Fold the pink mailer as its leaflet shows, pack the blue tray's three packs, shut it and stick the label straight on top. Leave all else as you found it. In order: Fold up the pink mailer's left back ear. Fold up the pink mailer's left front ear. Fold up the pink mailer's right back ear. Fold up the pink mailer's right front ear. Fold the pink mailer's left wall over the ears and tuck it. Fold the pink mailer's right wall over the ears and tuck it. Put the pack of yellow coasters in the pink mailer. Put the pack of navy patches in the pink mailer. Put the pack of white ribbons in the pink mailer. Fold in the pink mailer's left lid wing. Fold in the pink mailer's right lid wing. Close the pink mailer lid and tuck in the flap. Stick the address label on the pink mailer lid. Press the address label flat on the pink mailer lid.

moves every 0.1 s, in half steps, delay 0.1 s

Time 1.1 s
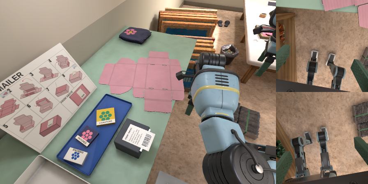C549 R635609382500600500555500583110e679576441 L559632348501600500554499584110e551587272

hold
B503498502
B509494506
B518488513
B528482519
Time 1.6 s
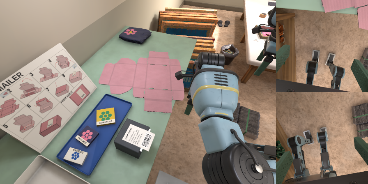C549 R633608384500600500554500584110e678576443 L558631349501600500553499584110e550587273

B536477525
B543473529
B548470533
B552468535
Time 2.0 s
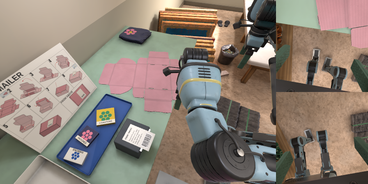C549 R619608397500600500548500588110e660576458 L546632357501600500547499588110e545587279

B553467536
B553467536
B551468536
B548470533
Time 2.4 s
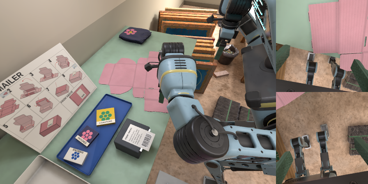C549 R596609415500600500538500593110e632576479 L529632366501600500537499593110e537587289

B543473529
B536477525
B528482520
B519488514
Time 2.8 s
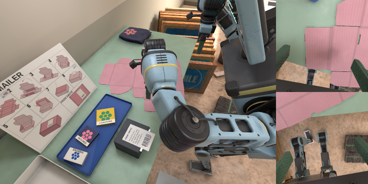C549 R578609426500600500529500596110e606576494 L515632372501600500529500596110e529587296

B510494507
hold
hold
hold
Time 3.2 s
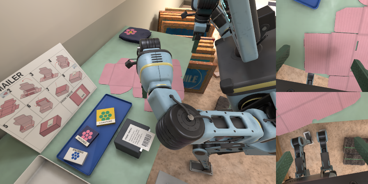C549 R574609428500600500528500596110e598576497 L512632373501600500527500596110e527587297

hold
hold
hold
hold
R457530513500496500490 L482516508500494500460
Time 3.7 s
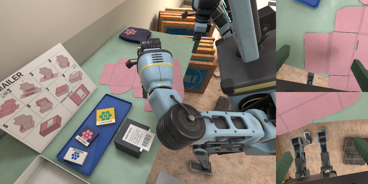C549 R574609428500600500528500596110e599576497 L512632372501600500527499596110e527587297

R413560526500490500500 L462532517500486500460
R392574534499488498500e469554503 L453542523500484500460
R393574531498488501500e471548498 L457542522501486502460
R397572529499488503500e470548496 L467546515499488503460
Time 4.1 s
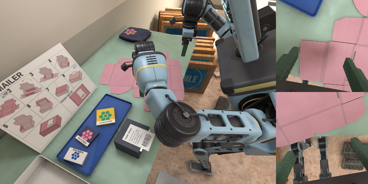C549 R559619432501600500522500597100e594584498 L505637375501600500519500598073e525590301

R399574528501488502500e467544491 L475552512501490502460
R408588524501490502500e468544488 L484560507500494500460
R425602514501492502500 L491560504500498500470
R455616503 L498562501
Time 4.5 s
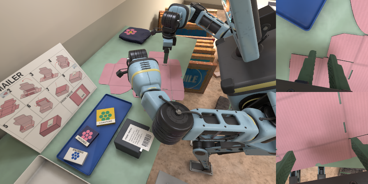C549 R540633438501600500515500599100e587594496 L500647378500600500512500599022e524595305

R481618493 L500558500
R496592491 L500546500e498518496
R500554496 L500532500e499506503
R500522500 Le499504503
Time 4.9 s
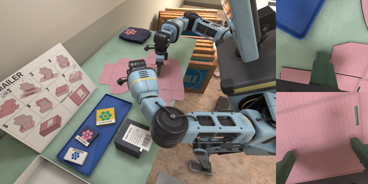C549 R532659438501600500512500599100e583606495 L499661378500600500512500599000e523601305

R500510500498498501500 L503510501
hold
hold
L504506509
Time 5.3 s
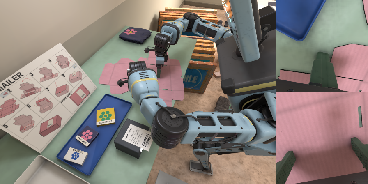C549 R532661438500600501512499599100e583606495 L499662378500600500512500599000e523601305

L503504516
L504504518
L501502513
L501498508502498499500
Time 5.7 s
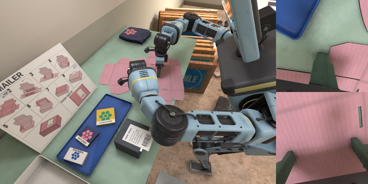C549 R532661438500600501512499599100e583606495 L500662380500600500512500599000e522601307

L501492506506500499500
L501482506519500498500
L501474508529500496500
L502470510537500494500
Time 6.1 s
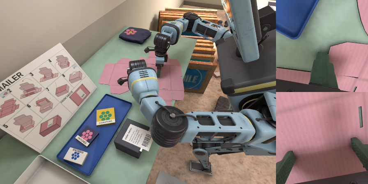C549 R532661438500600501512499599100e583606495 L499660380500600505511495599000e523601304

L503470516540502495500
L504470524533502496500
L506474532521500497500e500500496
L509476549494500501500e494470553
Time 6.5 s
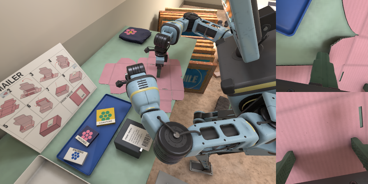C549 R532661438500600501512499599100e583606495 L500655382503596528511472595000e524605294

L508480562466500502500
L507482569454500505500
L508494567454500505500
L507506563469500505500
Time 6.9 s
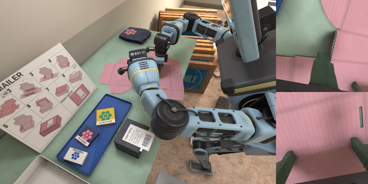C549 R532661438500600501512499599100e583606495 L501649395502599514511486598000e523597314

L507520558
L504536547
L504544538
L501544526
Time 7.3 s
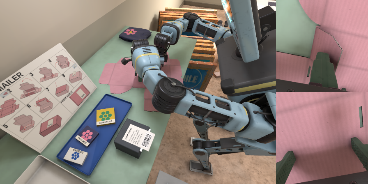C549 R532661438500600501512499599100e583606495 L503652406500600500511500599000e526598333

L500532513
L498480495e500482496
L500426476e499454474
L516402458e497444451
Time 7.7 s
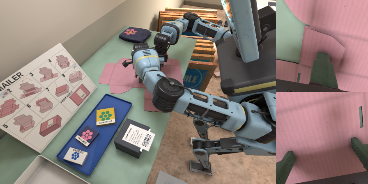C549 R532661438500600501512499599100e583606495 L503657410500600500511500599000e526600336

L538412443499500498500e497446435
L563448436
L585490435
L595514435
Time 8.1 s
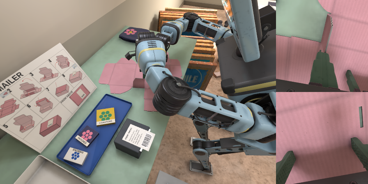C549 R532661438500600501512499599100e583606495 L511639399500600500511500599000e525589323

L601524437e498498433
L602528438e501494440
L601530437e502498446
L601532437e502502457
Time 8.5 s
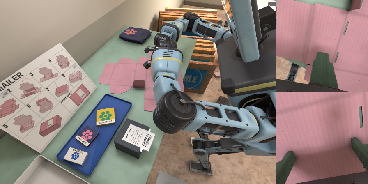C549 R532661438500600501512499599100e583606495 L530642387499600500511500599000e525588308

L596540441e501508469
L572564456e494526483
L547586472e490538498
L523570487e490536502
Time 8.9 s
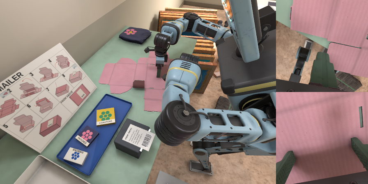C549 R532661438500600501512499599100e583606495 L552652373499600500511500599000e525590301

L507538497e494522501
L500516500500500500500
hold
hold
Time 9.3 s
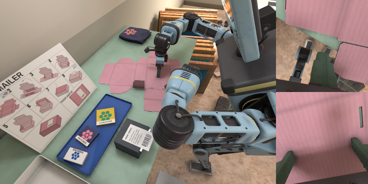C549 R532661438500600501512499599100e583606495 L555663371500600500511500599000e524595302

hold
L502500514
L503502527
L502502523
L500500511
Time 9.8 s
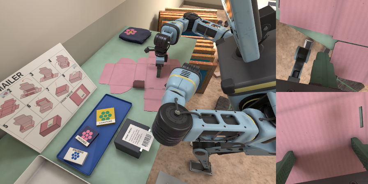C549 R532661438500600501512499599100e583606495 L556663373500600500511500599000e523596305

L499496507504500500500
L498492505508500499500
L498484505519500498500
L499476507530500498500
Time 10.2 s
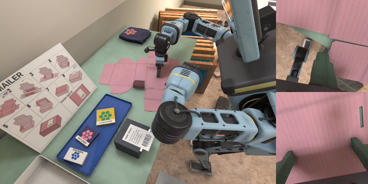C549 R532661438500600501511499599100e583606495 L556662375500600501511499599000e523596305

L498472510536500497500
L500470513538500496500
L501468522533500496500
L501470530521500497500
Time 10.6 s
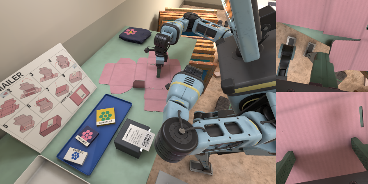C549 R532661438500600501511499599100e583606495 L556656377503597525511475596000e525598292

Re501508502 L495472546494500501500e492468561
L493474562467500504500e489444626
L498482567454500505500e502440659
L506492566454500505500
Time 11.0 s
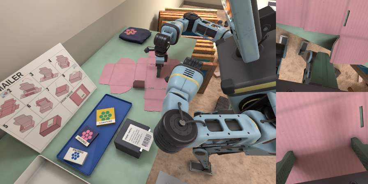C549 R532661438500600501511499599100e583607495 L555650386502597522511478597000e524593303

L508508562471500504500
L507522558489500500500
L504534547
L504542538
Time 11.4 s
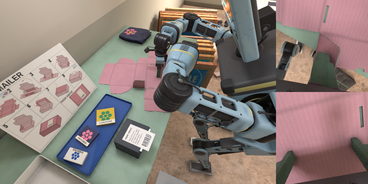C549 R532661438500600501511499599100e583607495 L557651399500600499511501599000e527588329

L503544525
R501508497 L501532513
R501496497 L498480495
R498482505497500499460 L493428479500500500540e503454468
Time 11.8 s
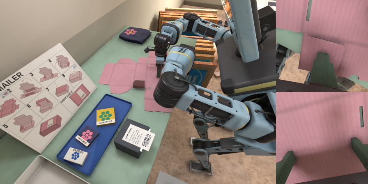C549 R532661438500600501511499599100e583607495 L558659405500600500511500599000e527593335

R480474538498502501460 L471410476501500502540
R461474575500502500460e520482515 L449422488500500500540
R453476594500500500460 L429464522499500498540
R452476597500500500460 L419508550500500500540
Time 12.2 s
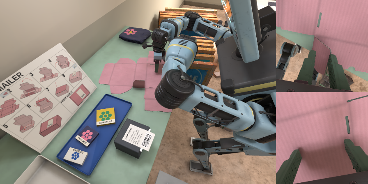C549 R528657446500600500512500599070e585605497 L552643401500600500511500599030e528585328

R454478596500500500460 L421534562500500500540
R453478594501500502460 L428546559500500500540
R453480594 L450570545
R453492590 L476590529e501542530
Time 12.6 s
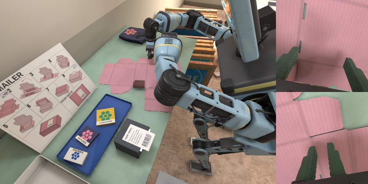C549 R518652467500600500512500599012e588603499 L535647413501600500511500599088e528591336

R465532564 L493578514e499534518
R480568538 L500550504
R491562515 L500524500501500502500
R497536503
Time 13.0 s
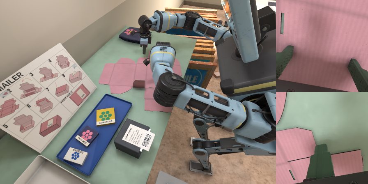C549 R511657481500600500512500599000e586606497 L532661417500600500511500599098e528598340

R498516501500500500500
hold
hold
R494504492500498500500
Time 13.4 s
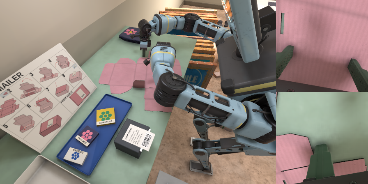C549 R510662482500600500512500599000e586608497 L532661417500600500511500599098e528598340

R492504482500496500500
R492502482
R495502489
R497498493497500499500
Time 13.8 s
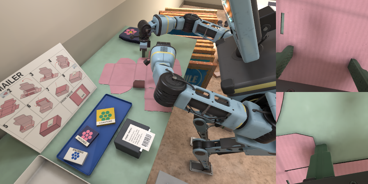C549 R510662480500600501510499599000e585608497 L532661417500600500511500599098e528598340

R497492493494500501500
R497482493481498502500
R497474493471498504500
R497470488462500504500
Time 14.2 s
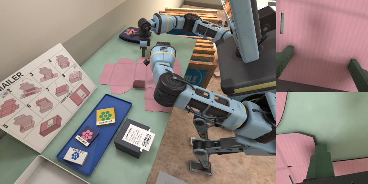C549 R510659480499600492510508599000e585608497 L532661417500600500511500599098e528598340

R497468484460500503500
R496470476467500504500e507500506
R496474467479500503500
R493476451506498499500
